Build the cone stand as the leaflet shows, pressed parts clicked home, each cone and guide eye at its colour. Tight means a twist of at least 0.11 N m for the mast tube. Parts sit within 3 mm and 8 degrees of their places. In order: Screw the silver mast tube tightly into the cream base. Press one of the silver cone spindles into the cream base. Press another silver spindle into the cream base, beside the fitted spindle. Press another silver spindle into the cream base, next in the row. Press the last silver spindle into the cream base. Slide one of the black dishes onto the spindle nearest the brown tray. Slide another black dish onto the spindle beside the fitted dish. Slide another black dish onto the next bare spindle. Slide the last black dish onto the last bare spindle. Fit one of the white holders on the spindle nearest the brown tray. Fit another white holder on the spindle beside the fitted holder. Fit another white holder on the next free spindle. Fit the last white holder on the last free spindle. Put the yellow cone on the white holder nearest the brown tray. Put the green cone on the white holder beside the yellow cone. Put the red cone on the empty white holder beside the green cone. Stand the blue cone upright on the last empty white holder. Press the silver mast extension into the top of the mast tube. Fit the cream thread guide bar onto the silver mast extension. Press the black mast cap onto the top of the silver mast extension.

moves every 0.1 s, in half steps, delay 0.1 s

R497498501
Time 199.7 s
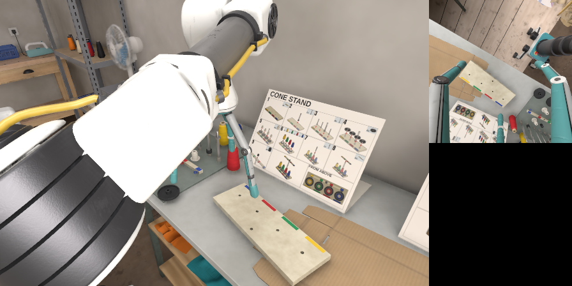C530 R500587371500600500434500575175t500404700i583548700m417548700e472532289

B500504500
B499514500
R494496504 B497528501
B496541501
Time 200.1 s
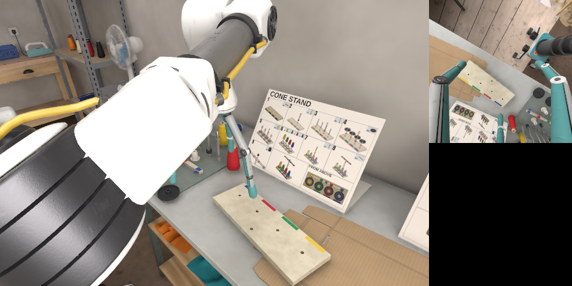C530 R498588374499600501434499575175t500404700i583548700m417548700e468531293

B495552501
B495558501
B495561501
B495560501
